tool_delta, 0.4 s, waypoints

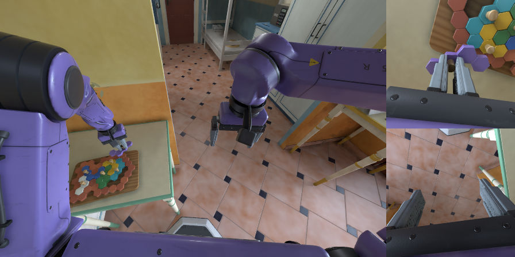R 109 305 213, 0 100 0, -100 0 6, 94. L -341 528 338, 0 100 1, -91 0 -43, 15. Base. Camera 618, 0 76 65, 100 0 0

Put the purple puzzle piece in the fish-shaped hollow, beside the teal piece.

R499500500500500500500 L597540503499501473485 B500500499
